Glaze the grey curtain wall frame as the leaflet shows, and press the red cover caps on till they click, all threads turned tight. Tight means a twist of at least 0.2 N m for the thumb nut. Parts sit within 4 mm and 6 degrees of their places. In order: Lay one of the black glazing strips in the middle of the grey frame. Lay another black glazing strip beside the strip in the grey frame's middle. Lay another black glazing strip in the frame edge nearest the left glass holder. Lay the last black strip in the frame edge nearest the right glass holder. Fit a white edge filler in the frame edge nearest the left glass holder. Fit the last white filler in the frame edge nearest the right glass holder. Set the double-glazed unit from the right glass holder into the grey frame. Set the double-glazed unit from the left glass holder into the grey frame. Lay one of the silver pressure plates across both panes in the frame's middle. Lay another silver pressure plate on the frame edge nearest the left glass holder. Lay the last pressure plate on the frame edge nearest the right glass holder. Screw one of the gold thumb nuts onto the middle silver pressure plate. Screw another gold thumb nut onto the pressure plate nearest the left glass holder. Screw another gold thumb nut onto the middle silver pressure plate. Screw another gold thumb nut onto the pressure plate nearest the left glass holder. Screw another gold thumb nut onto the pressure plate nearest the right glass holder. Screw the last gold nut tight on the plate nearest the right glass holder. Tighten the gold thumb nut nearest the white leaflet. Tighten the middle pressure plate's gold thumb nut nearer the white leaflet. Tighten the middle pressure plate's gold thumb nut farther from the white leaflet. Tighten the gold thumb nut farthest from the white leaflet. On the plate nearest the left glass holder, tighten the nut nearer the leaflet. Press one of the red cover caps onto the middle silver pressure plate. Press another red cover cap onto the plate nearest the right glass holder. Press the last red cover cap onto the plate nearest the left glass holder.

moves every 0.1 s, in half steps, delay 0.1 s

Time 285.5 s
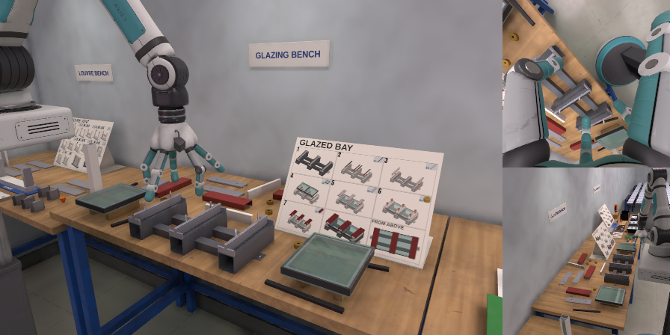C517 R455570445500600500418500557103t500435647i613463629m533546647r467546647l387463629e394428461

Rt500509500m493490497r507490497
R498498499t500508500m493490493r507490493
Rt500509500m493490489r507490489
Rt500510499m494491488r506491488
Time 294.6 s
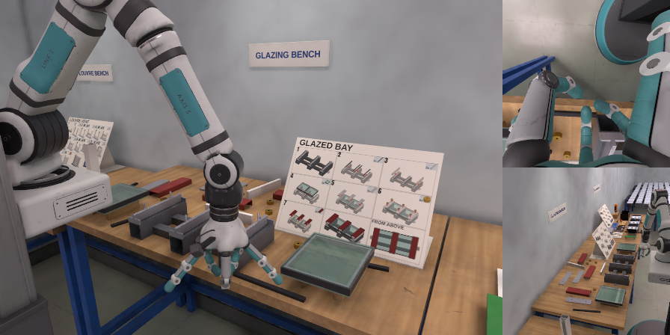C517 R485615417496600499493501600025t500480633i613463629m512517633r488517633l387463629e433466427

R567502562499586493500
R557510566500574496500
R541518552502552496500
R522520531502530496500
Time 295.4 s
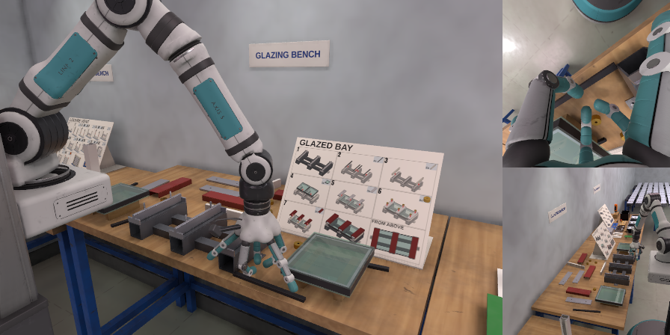C517 R501619431500600500556500583025t500480633i613463629m512517633r488517633l387463629e442473434

hold
R492516498
R488536496501498498500
R491544496
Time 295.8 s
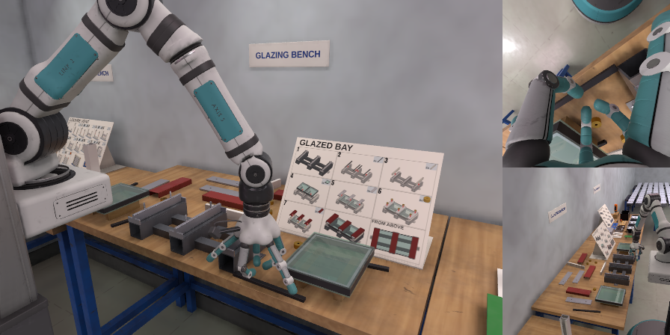C517 R500621431499600500556500583025t500480633i613463629m512517633r488517633l387463629e443474434

R495540497500498500500
R498524499
hold
hold
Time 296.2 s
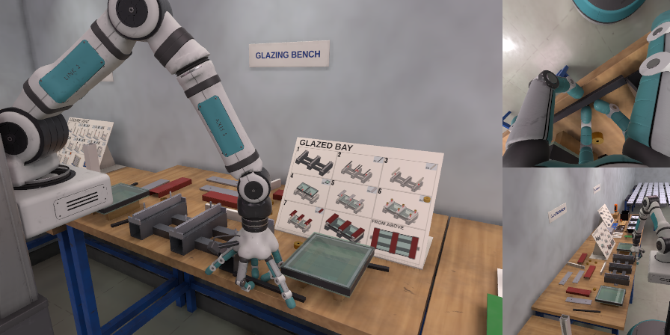C517 R500629431499600500555500584024t500480633i613463629m512516632r488516632l387463629e447479434

hold
R497500501t500504500m498497500r502497500
R497502501t500505500m497496500r503496500
Rt500505500
R498502499t500505500m497496500r503496500
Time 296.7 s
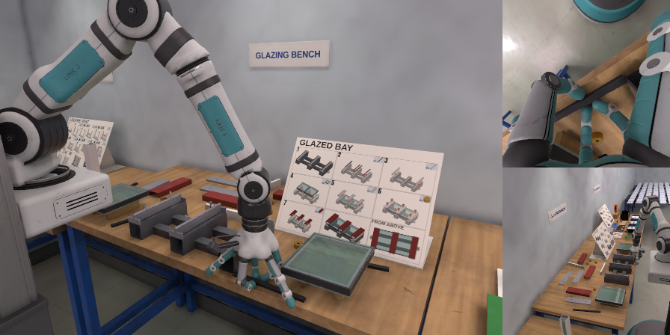C517 R500629431500600500555500584018t500484632i613463629m510514632r490514632l387463629e447479434

Rt500504500m497496500r503496500
Rt500504500
Rt500500499i499500501m500500499r500500499
Rt500502498i497501503m499498498r501498498l503501503
Rt500504496i494502505m498497496r502497496l506502505
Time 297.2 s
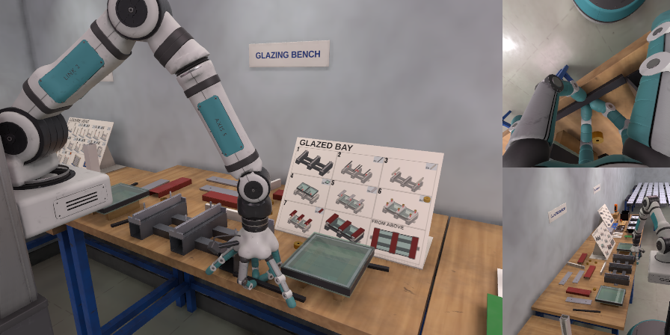C517 R500628431500600500555500584011t500487633i613463629m508511633r492511633l387463629e447479434

Ri494502505
Ri494502505l506502505
Rt500504498i494502505m498497498r502497498l506502505
Ri502499498l498500498
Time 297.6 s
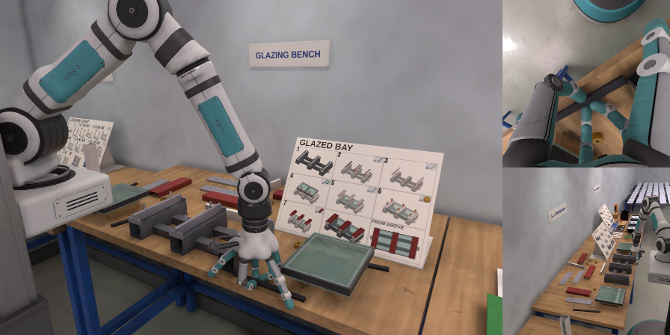C517 R500629431500600500555500584011t500487631i607465634m508511631r492511631l393465634e448479434

Ri502499498l498500498
Ri502499498l498500498
Ri502499498l498499498
Rl497499497
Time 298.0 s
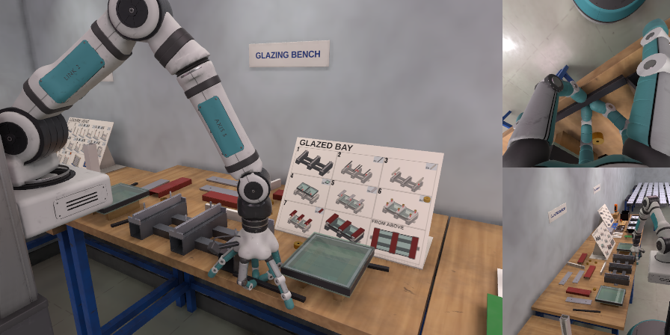C517 R500629431500600500555500584011t500487631i607465634m508511631r492512631l393466634e448479434

hold
Ri502500498l497499497
hold
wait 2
R487482496
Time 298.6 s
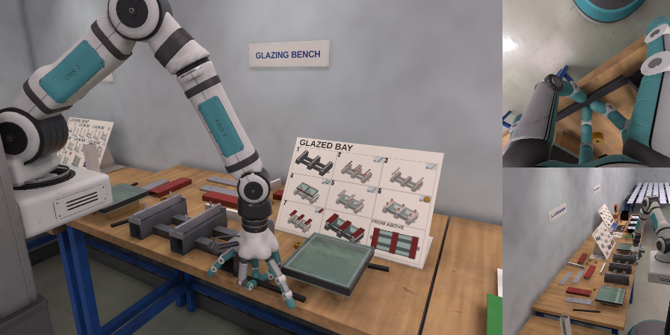C517 R500629431500600500555500584011t500487631i609465631m508511631r492512631l389464630e448479434

R474460489
R463432484500504500500i502499498l499499499
R455416487503510504500m500495497
R444416506505526512500m500496498
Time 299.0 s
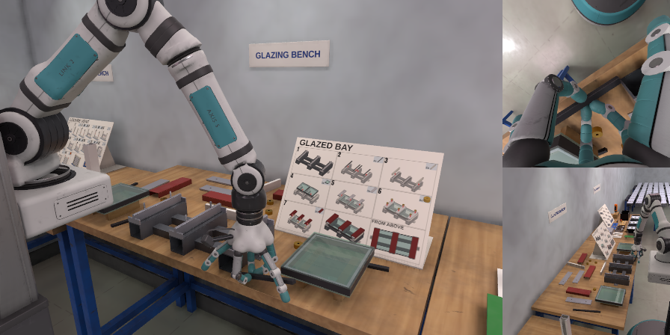C517 R496621429500600500556500583011t500487631i610465631m507513632r493511631l389464630e441472433

R430428528508544520500
R417454546509558527500
R405478556508566533500
R403494566505572538500
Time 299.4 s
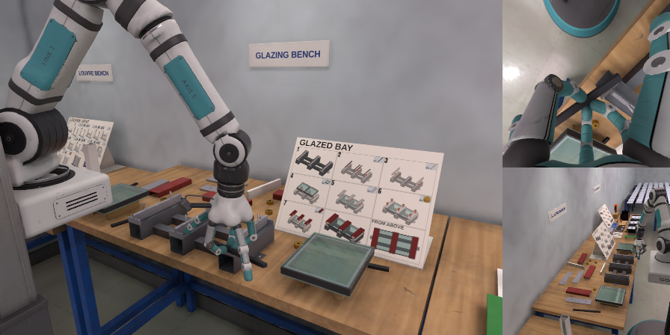C517 R481607434489599507577504563011t500487632i612464629m508512632r493511631l389464630e429462434

R413498577503574544500
R440500593498574548500
R472502607495574551500
R508502614491568549500
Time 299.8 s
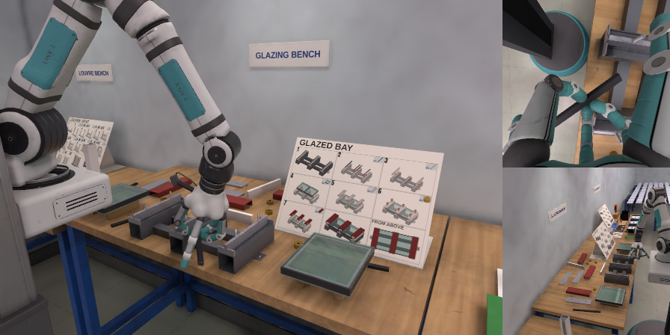C517 R463606450467592520594530516011t500487632i612464629m508512632r493511631l389463630e429462437

R533504613488562547500
R547504608488552543500
R549506600488542537500
R541510579492528525500
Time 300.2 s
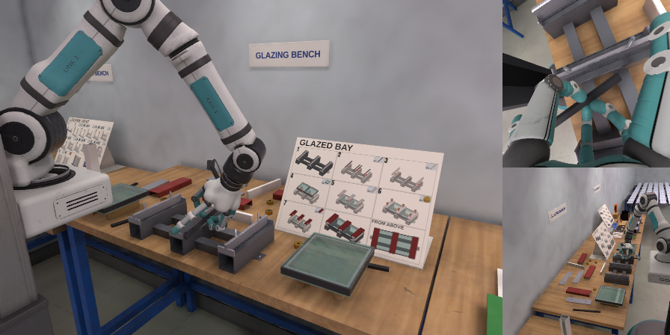C517 R468606474449580532575559472011t500487632i612464629m508512632r493512631l389463630e441473446

R528512556497516514500
R513508529
R503502508
R500500500500500500500
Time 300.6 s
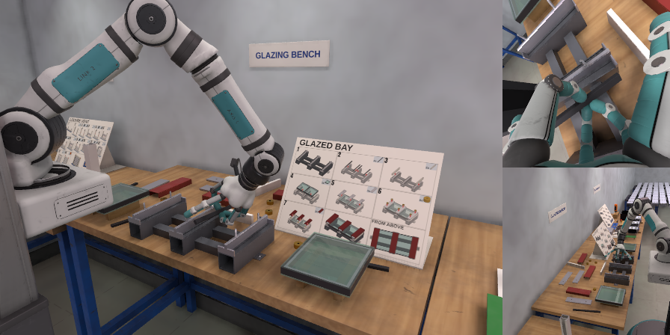C517 R474608487444574536562567460011t500487632i612464629m508512632r493512631l389463630e448481451

hold
hold
R488500510506506496500
R478502518511510492500
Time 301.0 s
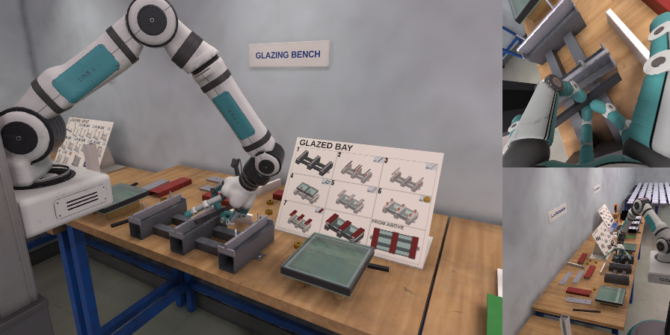C517 R474608487443574536562567460011t500487632i612464629m508512632r493512631l389463630e448481451

R472504520514512489500
R475506519516512490500
R479512514515512492500
R484514510510510494500
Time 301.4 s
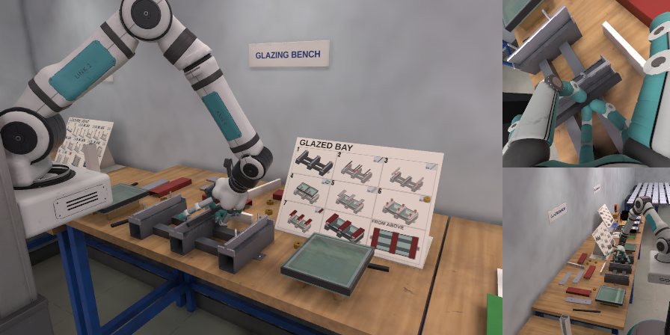C517 R470609491451573547563567461011t500487632i612464629m508512632r493512631l389463630e446478451

R487510500506504496500
R491504491
R493504492499500502500
R496504496496502503500
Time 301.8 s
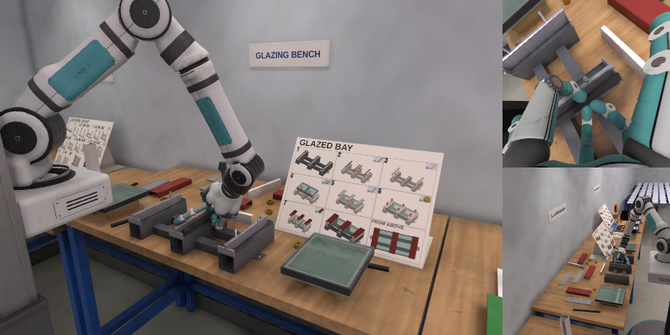C517 R468612492456572553564567462011t500487632i612464629m508512632r493512631l389463629e446478449

R498506499494500504500
R498508499491500504500
R498508499491500504500
R498506499494500504500
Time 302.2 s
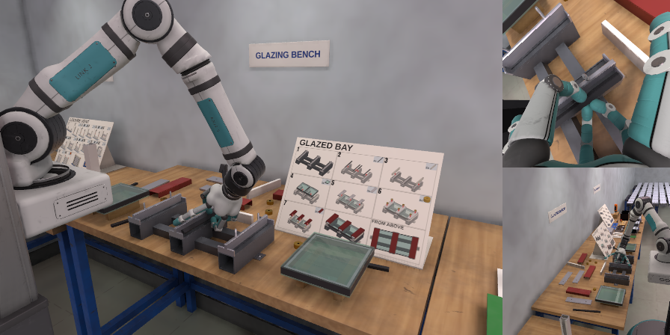C517 R467613492454573550562567459011t500487632i612464629m508512632r493512631l389463629e447479450

Rr501498499
hold
hold
R496502500t500502499m499498499r500499499
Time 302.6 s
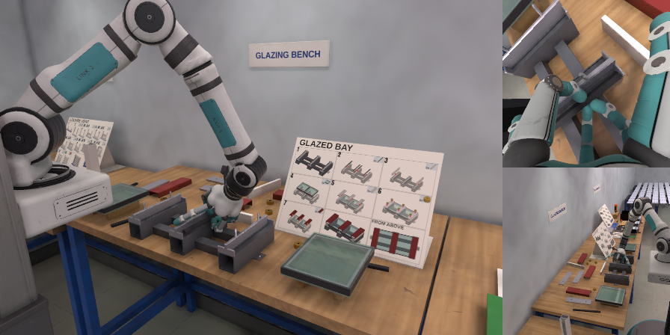C517 R468614492452574548561567457011t500487632i612464629m508512632r494512631l389463629e447480451

Rt500499500m500499500r500499500
R495502502m500501500r499500500
Rt500499500m501501500r499501500
Rt500498500m501502500
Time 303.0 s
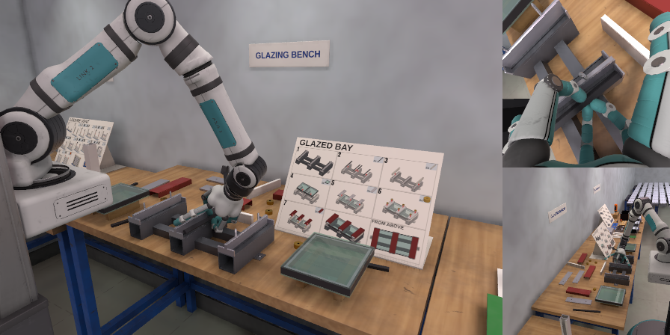C517 R468614492452574548561567457011t500487631i612464629m508512632r494512631l389463629e447480451

R495498502498498499500m501502500r498502501
R499490502488486501500t500493501m503505500r496505501
R502480501479476498500t500491502i501500500m503504500r494506502l499500500
R493474505477482488500t500493502r495504501
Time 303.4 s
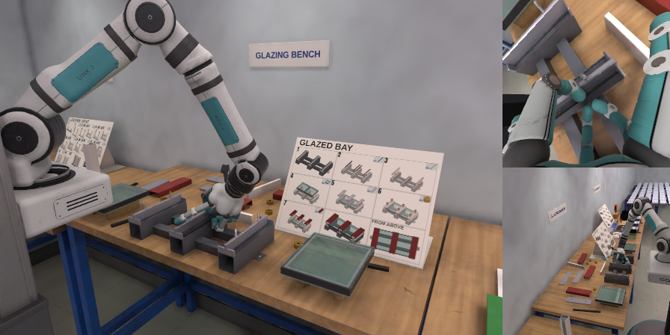C517 R468613492449576541563565458019t500483631i612464629m510515632r492515631l389463629e447480452

R485476508479494479500t500498501r497501501l500500501
R479492510480500472500l500500501
R479510510481500471500
R484512510486500475500
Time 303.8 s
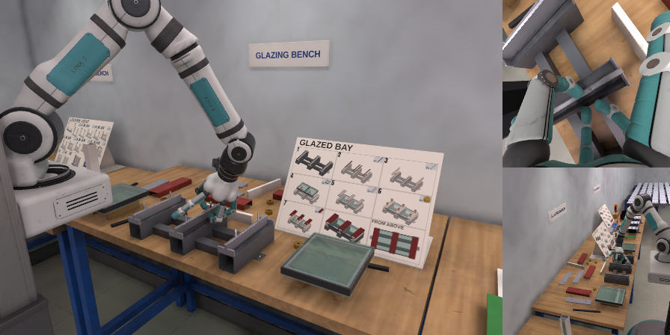C517 R465611493461588525574547452026t500479633i613464629m512517632r488517632l387463629e438472457

R487504507487500480500
R489494504490500484500m500500501l499500499
R489488504493500487500r500500501
R492496503496500494500
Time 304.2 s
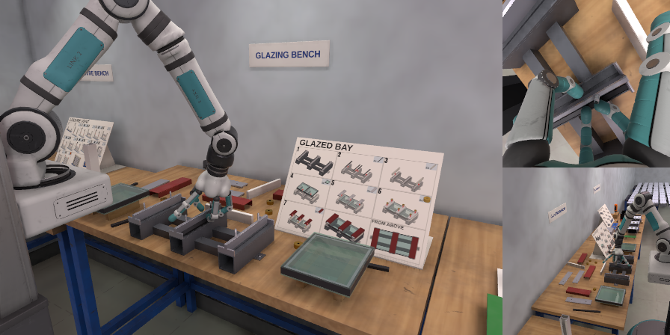C517 R463612494474595517580531449026t500479633i613464629m512517632r488517632l389464631e431467460

R493508501l498499498
R496510498
R498506499500500500500
R496504498l499500499
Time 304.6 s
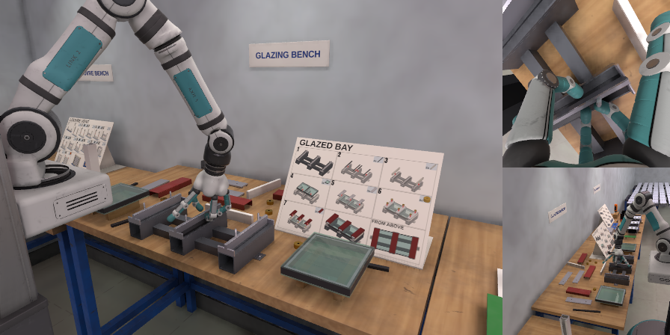C517 R463612495476596516580529448024t500479633i613464629m512516632r488516632l388463630e429466461

hold
R496500498r500502502
R499484497m501502502l498500498
R504464497
R520446505504500500500l497499497
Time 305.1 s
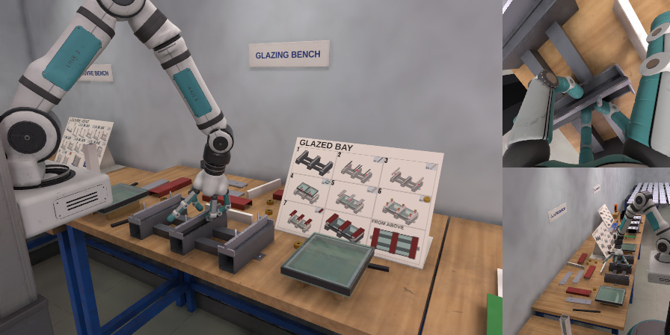C517 R463611495476596516581529448025t500479633i613464629m512517633r488517633l389464631e428465461

R538440512506502501500m500500499r500500499
R564460525511504501500
R583486535515504501500l498499498
R582514532517506502500
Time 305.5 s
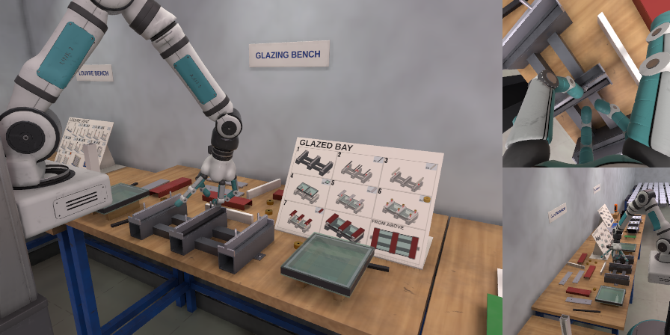C517 R471601498476595520580531449026t500479633i613464629m512517633r488517633l388464630e426463458

R567532527515504501500
R537544516512504499500
R509542504
R496526498
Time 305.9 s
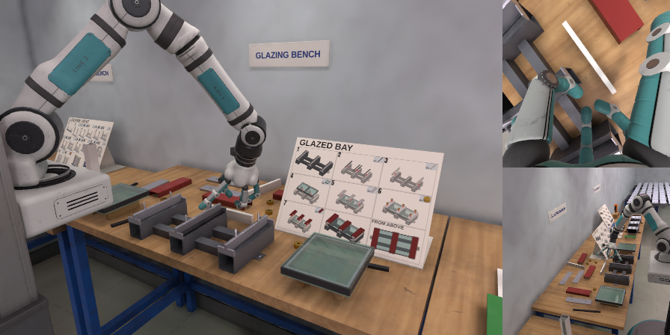C517 R485607504475592531578538450026t500479633i613464629m512517632r488517632l387463629e437472460

hold
hold
hold
R495510502
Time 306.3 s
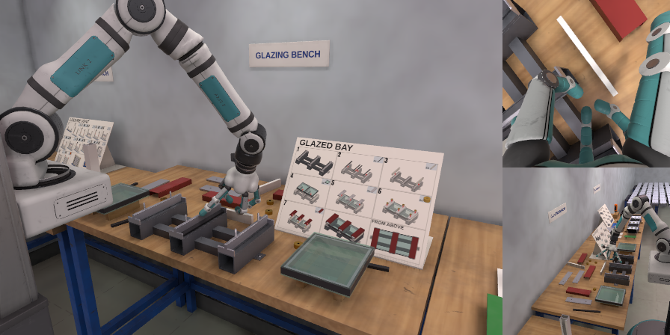C517 R485610504476592532578537450026t500479633i613464629m512517632r488517632l387463629e439474460

R489520504
R489518504
R493512501l499499499
R493512501
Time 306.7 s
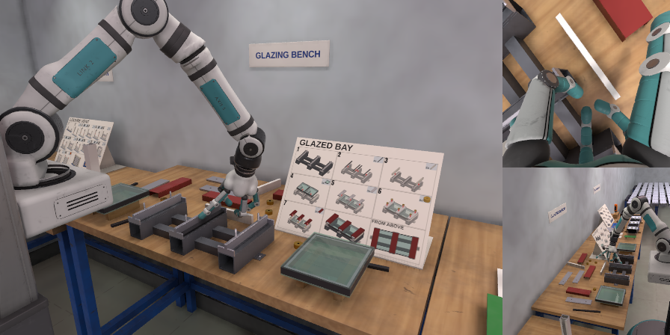C517 R484613505476592531578538450026t500479633i613464629m512517632r488517632l385464627e440476461

R496510500502502496500
R498504499495502488500l502498501
R499498497487502478500l503498502
R499492497485502472500
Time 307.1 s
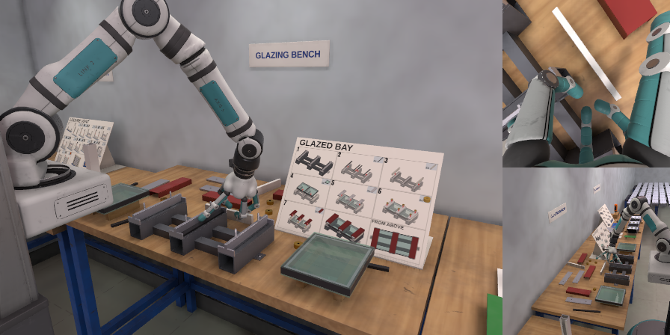C517 R484615505480594528580532449026t500479633i613464629m512517632r488517632l383462625e440476462

R500490496486502471500l503500503
R502490496484502470500l503501503
R501490498486502471500l503502503
R500494500492500480500l503502503
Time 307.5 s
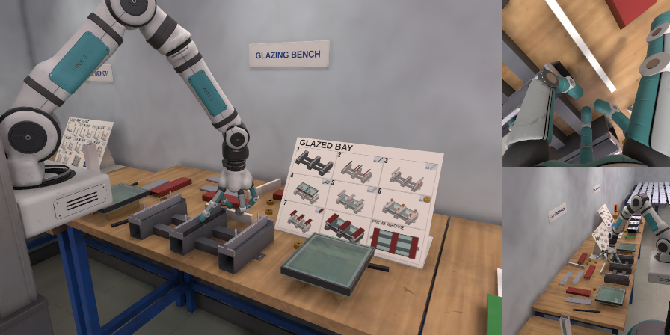C517 R485613504498599515584510446026t500479633i613464629m512517632r488517632l386461627e433470465

Rl504503504
R503500499502500496500l505503504
Rl503503503
Rl505504504
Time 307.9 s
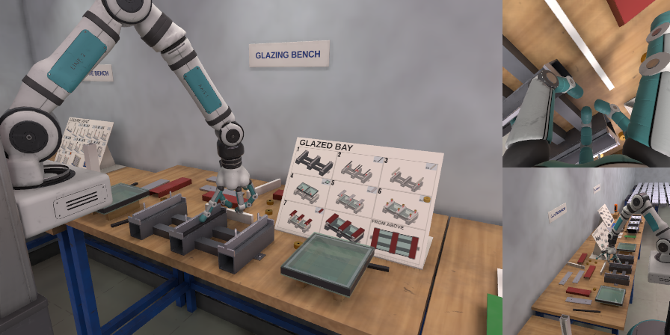C517 R485612504503599512584504446026t500479633i613464629m512517632r488517632l387462629e430469466

R503500499l505504504
R503492499l505504504
R503482499l505504503
R501466498l505504503
R494452499l498501496
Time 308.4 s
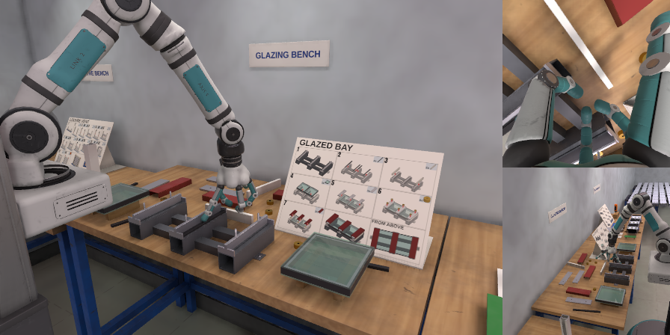C517 R485611504503599513584504446026t500479633i613464629m512517632r488517632l392465634e429468465

R468446511502496496500l495498495
R437452524502492496500l496497497
R412468539502486496500
R397486545502484496500
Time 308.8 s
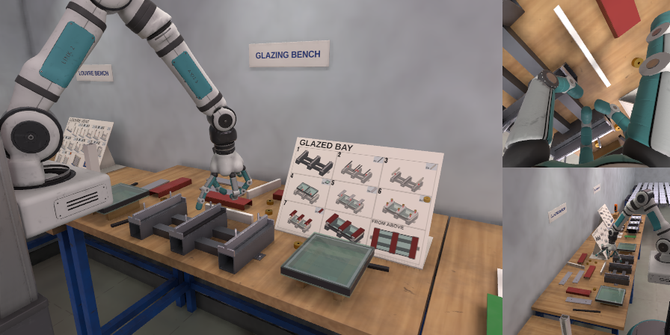C517 R479601506505599514586503449026t500479633i613464629m512517632r488517632l390465631e420461462

R394496548504482497500l500500501
R396498551504480497500l499500500
R402498558504480497500l498499499
R406498567502478496500l498499498
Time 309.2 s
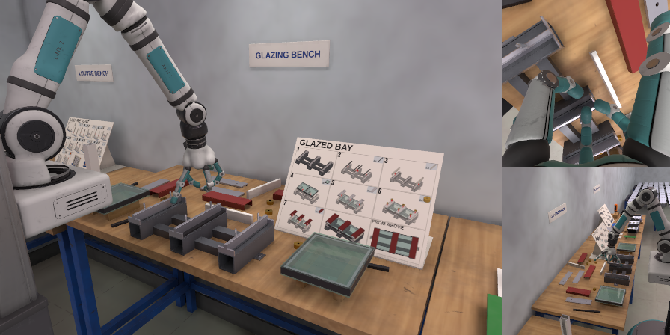C517 R457599517506598516592501460026t500479633i613464629m512517632r488517632l389464631e408456464

R416498579503478495500
R422500584504478496500
R432500591504478496500l498499498
R440500598502480496500l498499498
